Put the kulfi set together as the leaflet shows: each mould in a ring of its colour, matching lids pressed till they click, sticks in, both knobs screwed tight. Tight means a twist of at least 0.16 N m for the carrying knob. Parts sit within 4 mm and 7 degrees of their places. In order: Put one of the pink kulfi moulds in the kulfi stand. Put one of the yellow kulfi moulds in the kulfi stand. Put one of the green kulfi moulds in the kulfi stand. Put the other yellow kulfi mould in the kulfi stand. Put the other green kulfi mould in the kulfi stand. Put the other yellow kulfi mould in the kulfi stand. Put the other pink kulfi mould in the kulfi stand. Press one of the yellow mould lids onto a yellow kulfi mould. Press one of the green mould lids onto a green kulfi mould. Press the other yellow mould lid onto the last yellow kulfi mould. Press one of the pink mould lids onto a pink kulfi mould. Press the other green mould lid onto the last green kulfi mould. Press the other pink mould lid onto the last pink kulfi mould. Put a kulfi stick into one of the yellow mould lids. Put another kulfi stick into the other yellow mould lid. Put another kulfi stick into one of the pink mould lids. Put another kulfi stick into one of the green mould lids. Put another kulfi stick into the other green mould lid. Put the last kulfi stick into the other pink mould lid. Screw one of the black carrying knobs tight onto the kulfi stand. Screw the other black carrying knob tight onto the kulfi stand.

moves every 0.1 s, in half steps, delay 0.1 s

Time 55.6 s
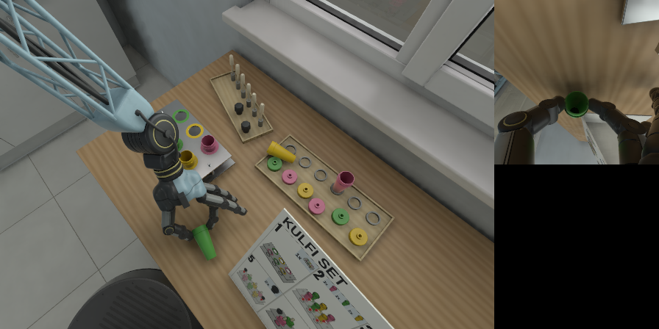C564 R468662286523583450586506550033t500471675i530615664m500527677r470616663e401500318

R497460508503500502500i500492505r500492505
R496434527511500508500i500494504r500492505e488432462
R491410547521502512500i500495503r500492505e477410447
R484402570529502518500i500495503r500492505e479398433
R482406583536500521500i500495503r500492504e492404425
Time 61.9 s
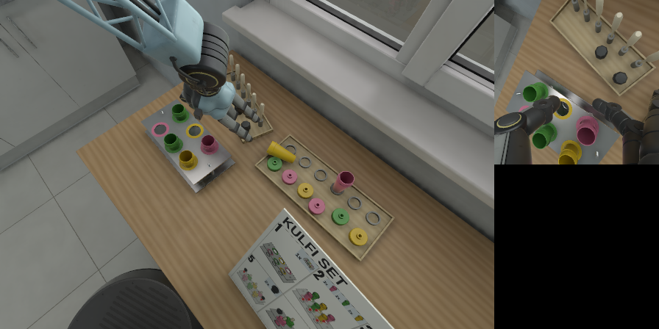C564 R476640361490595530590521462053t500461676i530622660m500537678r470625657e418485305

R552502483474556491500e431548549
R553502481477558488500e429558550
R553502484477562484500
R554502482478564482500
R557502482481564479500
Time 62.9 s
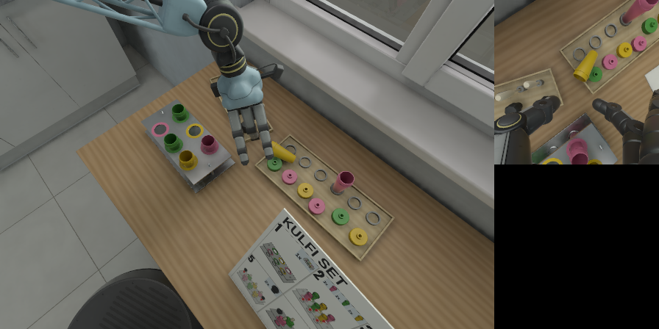C564 R506640351527595485501484401053t500461676i530622660m500537678r470625657e388523329

R546538484495548469500
R535550488497534476500
R519546494499518484500
R505530496
R501514498500500497500
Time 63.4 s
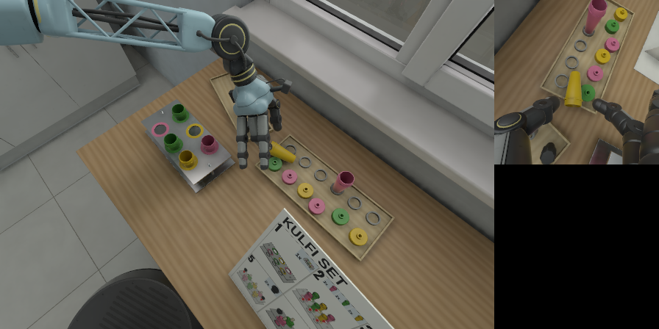C564 R516647348539587469461485409053t500461676i530622660m500537678r470625657e386549333

hold
hold
hold
R498512499
R498526499e497522500
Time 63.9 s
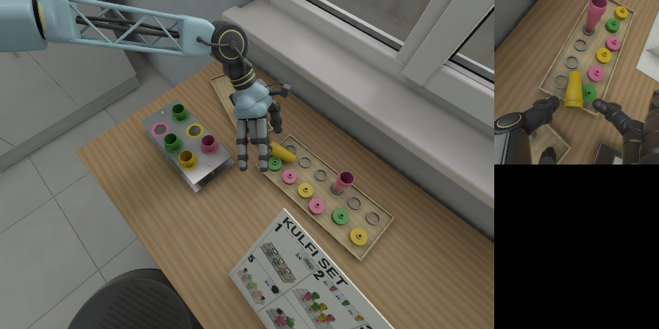C564 R517650347541586468460485409053t500461676i530622660m500537678r470625657e386551333

R497536498498500499500
R497536498
R498532499
R501524498
R500520500
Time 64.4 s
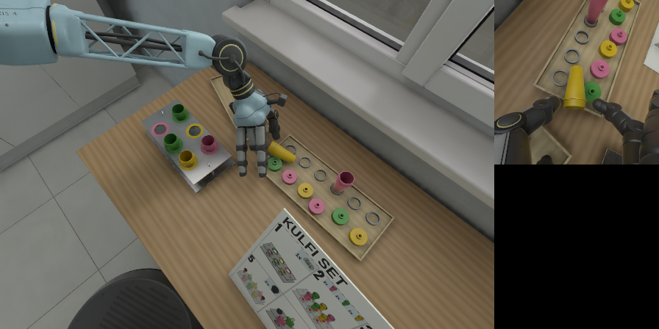C564 R516658347541585468460485410053t500461676i530622660m500537678r470625657e386557333

R498516499
R498510499
R500504500
hold
hold
Rt500502500i500503497m500499500
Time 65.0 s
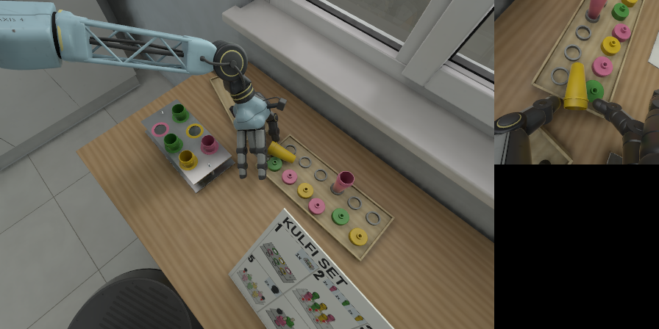C564 R516661347541585468460485409053t500461676i530622660m500537678r470625657e387559333

Rt500505500m500495500
hold
Rt500505500m500495500
Rt500505500m500495500
Rt500505500m500495500
Rt500505500m500496500
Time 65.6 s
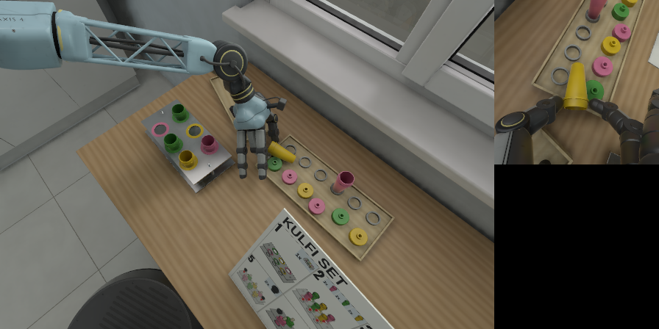C564 R516661347541585468460485409040t500467676i530621661m500530678r470625657e387559333

Rt500505500m500496500
Rt500502499m500498499
Rt500505498i500502498m500490497r500496503
Rt500509497i500498502m500484495r500493506
Rt500511497i500494505m500482495r500493506
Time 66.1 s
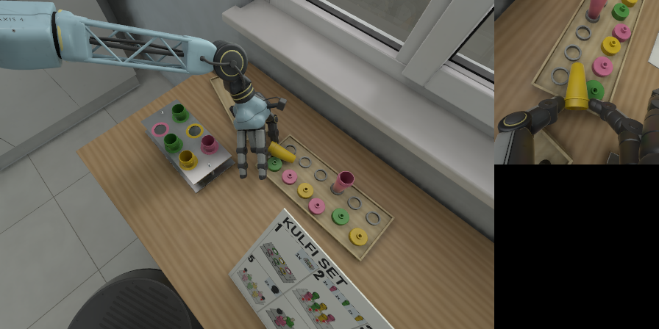C564 R516661347541585468460485409034t500470676i530620661m500528678r470622659e387559333

Rt500511497i500492506m500483495r500492506
Rt500512497i500492506r500492506
Ri500494504r500492506
R500496500i500495504r500492505
R500492500i500495503r500492505
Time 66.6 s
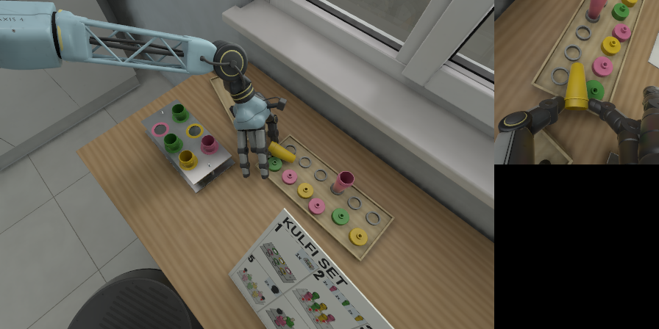C564 R516661347541585468460485409033t500471676i530610669m500527678r470611668e387559333

R500486500i500495503r500492505
R500484500r500492505
R498482499i500496502r500493504
R500478497
R498470499497498500500i500496502
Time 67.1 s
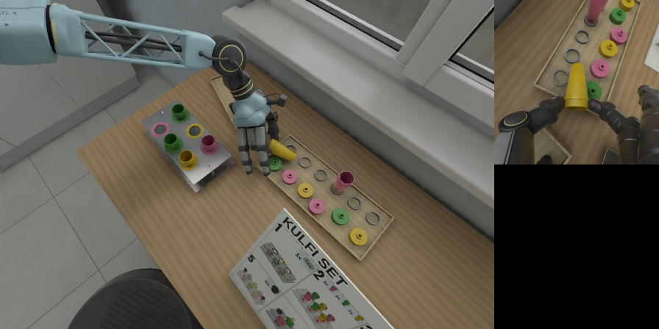C564 R516658347541585468460485409033t500471676i530604672m500527678r470600675e386557333

R493462495496496502500i500496502r500498501
R478438486489486509500e477454498
R460414476479474519500e469430495
R441398473469460527500i500497501e460412491
R429396472461450534500e456406486
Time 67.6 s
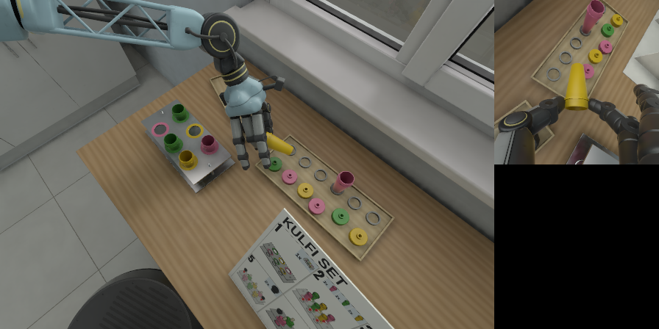C564 R510642343538585464476472407033t500471676i530599675m500527678r470597676e382546333

R424404475459446540500e461410482
R424418482460446543500i500497501e474418481
R427448492461448544500e484438484
R430474499462448546500
R433492508463448548500
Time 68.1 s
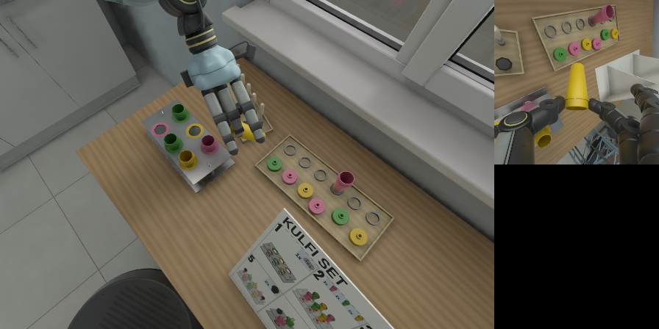C564 R490622338529583452535444425033t500471676i530595676m500527678r470597676e372523328

R434496519465448549500
R436500528467450550500
R439500537470452552500
R441502544470452555500
R443502552472452556500
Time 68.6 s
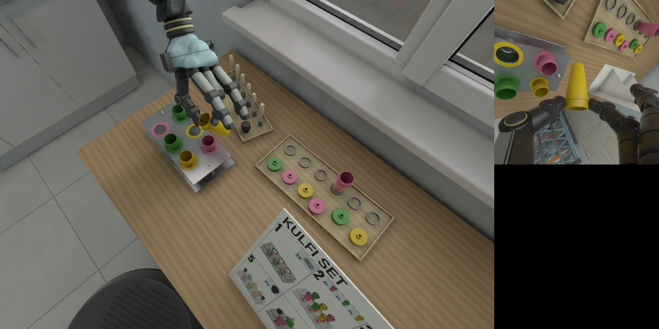C564 R473621345519577439584455470033t500471676i530595676m500527678r470597676e375517326

R445502559475454556500e541520507
R450502563479458554500e545528510
R463512552483468544500e542536510
R476524537488480531500
R489532519493490517500
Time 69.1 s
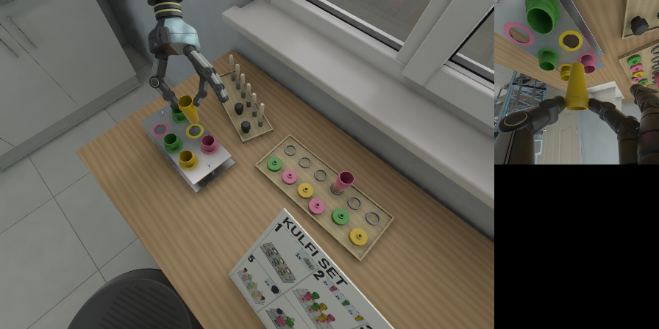C564 R460622359511570429599495510033t500471676i530595676m500527678r470597676e384522328

R497532508
R500518500
R500506500
hold
hold
R500516500
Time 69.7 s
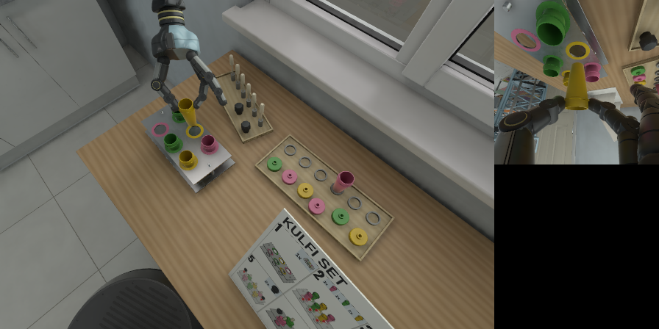C564 R459627361509569428599500513033t500471676i530595676m500527678r470597676e388528330

R497532500501500498500
R497546500
R496554502501500498500
R499560502
R500558500
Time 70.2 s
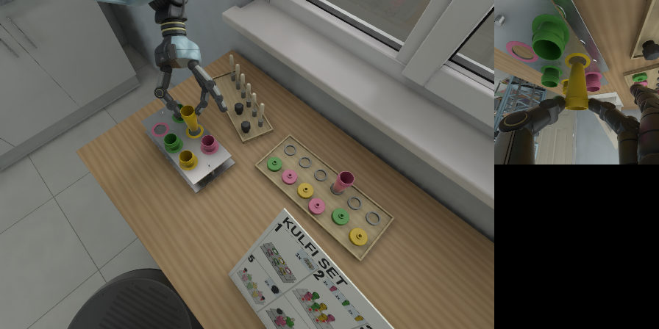C564 R459636361510569428599499513033t500471676i530595676m500527678r470597676e388533331

R500550500
R500540500
R500532500
R500522500
R500510500
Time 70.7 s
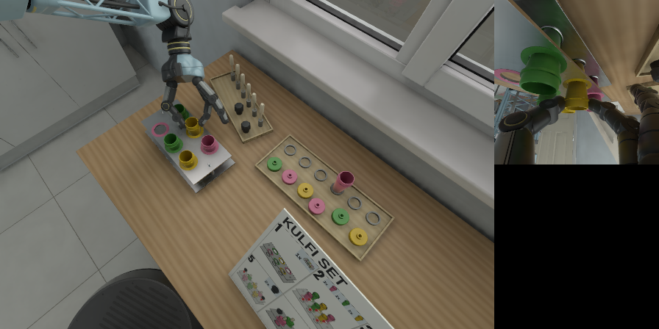C564 R459649361510569428599499513033t500471676i530595676m500527678r470597676e390542332

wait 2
R500502500t500506499m500491498
R500504500t500499500m500499500
Rm500501500
hold
Rt500499500m500501500
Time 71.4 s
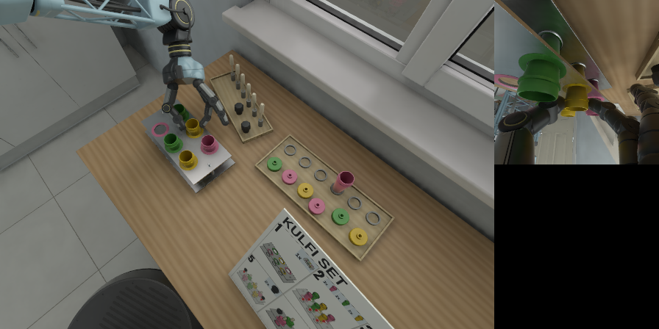C564 R459650361510569429599499513035t500469676i530595676m500528678r470597676e391543332

R501496498
R501482498t500495500i500502499m500505500r500502499
R501462498t500491500i500515492m500509500r500514492
R507432497500498503500t500492500i500517491m500507500r500520487e489452492
R519410491503494507500t500495500i500517490r500520487e493434490
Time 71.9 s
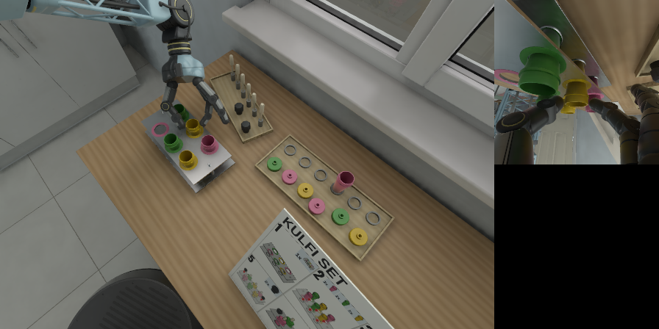C564 R459647361510569429599499513044t500465676i530598675m500533678r470601674e390540332

R544414480508488513500i500515489r500513490
R570430467512480521500i500513490r500509493
R596460455516470529500i500510492r500506495
R609484450521464532500i500506495
R617496446521460532500
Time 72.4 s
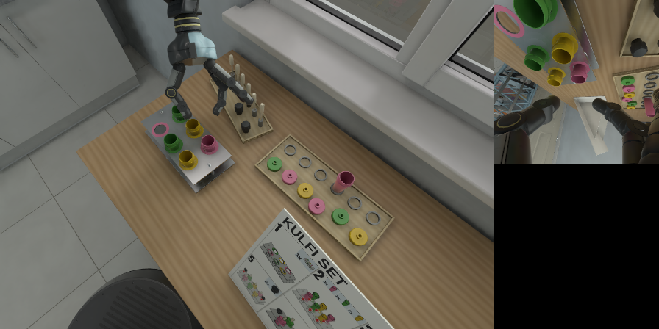C564 R473628355509577436595512528053t500461676i530622659m500537678r470623658e396519327

R620496446523458529500
R619498447525458527500e590444454
R617496446524458525500
R616498448523456524500
R616498448524456522500
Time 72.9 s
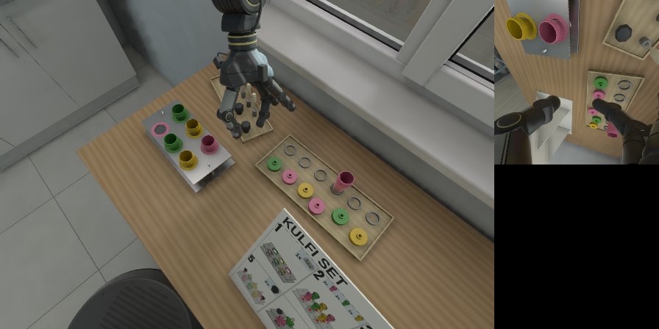C564 R501628343506589454574527561053t500461676i530624657m500537678r470625657e420504315

R611498449524456517500
R604498451524458515500
R600498453522458514500
R604498454523458512500
R605502452525458510500
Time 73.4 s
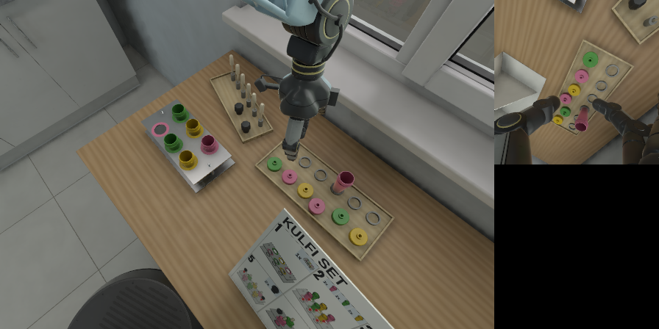C564 R533628329503597476535521591053t500461676i530624657m500537678r470625657e447496298

R604506451523458509500e591508420
R599518455523460506500e588520425
R583544463521466505500
R565562471516474502500
R537560482510484500500
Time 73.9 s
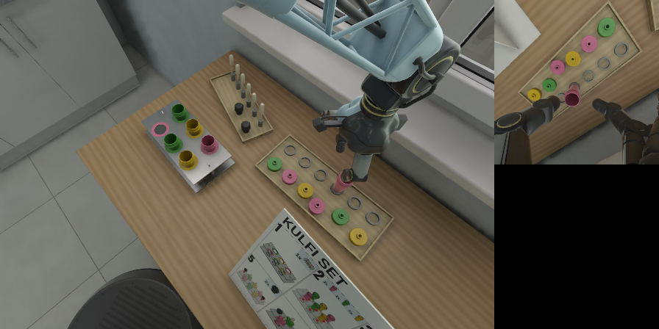C564 R558632318500600496498504600053t500461676i530624657m500537678r470625657e471500278

R513542495
R502520501
hold
hold
hold
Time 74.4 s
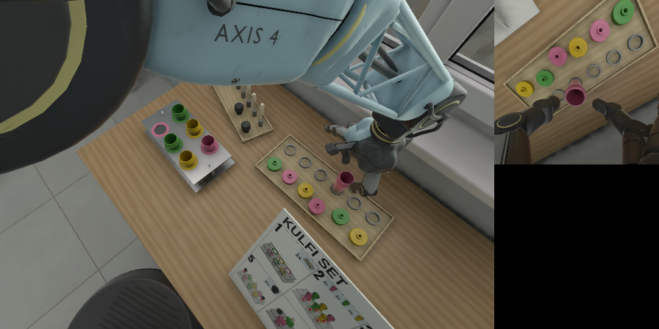C564 R564642316500600500491500600053t500461676i530624657m500537678r470625657e477507274

hold
R498504499t500501500
R500516500t500504500m500496500
R500530500499500502500t500505500m500495500
R500536500t500505500m500495500
